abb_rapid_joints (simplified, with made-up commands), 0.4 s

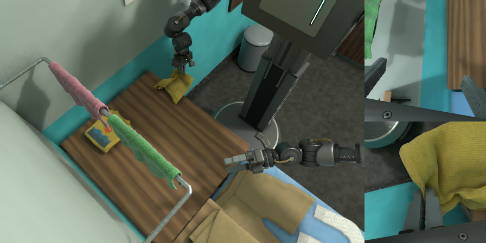R joints -20 28 9 105 -80 -58 -10, 243 -384 811, 6 4 -100, 100 1 6, 4. L joints 39 44 -93 100 32 -10 -39, 553 145 1004, 76 -61 -21, -17 12 -98, 110. Torso joints 930. Base. Camera 854 218 1882, -32 -33 -89, -68 73 -2
T_ROB_R: MoveAbsJ [-19.5,27.7,9.1,105.2,-80.3,-58.5,-9.9], v10, fine, tool0;
T_ROB_R: g_MoveTo 3.8;
T_ROB_L: MoveAbsJ [39.0,44.1,-93.4,99.6,31.6,-10.3,-38.9], v10, fine, tool0;
T_ROB_L: g_MoveTo 109.9;
Set_torso [929.9];
Set_base [0.0,0.0,0.0];

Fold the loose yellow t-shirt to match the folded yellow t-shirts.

T_ROB_R: MoveAbsJ [-21.3,28.8,6.8,106.3,-78.0,-58.1,-9.0], v40, fine, tool0;
T_ROB_R: g_MoveTo 0.0;
T_ROB_L: MoveAbsJ [38.9,44.1,-93.4,99.6,31.7,-10.3,-39.0], v10, fine, tool0;
